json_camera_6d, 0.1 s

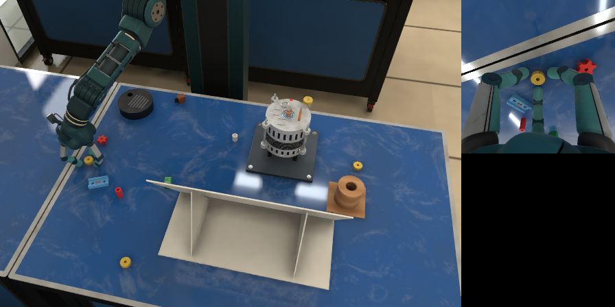R -411 15 1231, 1 62 78, 88 -38 29, 38, tips 0 -27 152, 24 14 152, -24 14 152. Base. Camera 981, -1 -63 -78
{"arm": {"position": [-0.411, 0.015, 1.231], "rotation": [-0.476, -0.683, 0.554, 0.879, -0.380, 0.287], "gripper": 0.038, "thumb": [0.000, -0.027, 0.152], "index": [0.024, 0.014, 0.152], "middle": [-0.024, 0.014, 0.152]}, "base": [0.000, 0.000, 0.000]}

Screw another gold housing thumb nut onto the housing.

{"arm": {"position": [-0.412, 0.017, 1.233], "rotation": [-0.476, -0.682, 0.555, 0.879, -0.379, 0.288], "gripper": 0.038, "thumb": [0.000, -0.027, 0.152], "index": [0.024, 0.013, 0.152], "middle": [-0.023, 0.013, 0.152]}, "base": [0.000, 0.000, 0.000]}
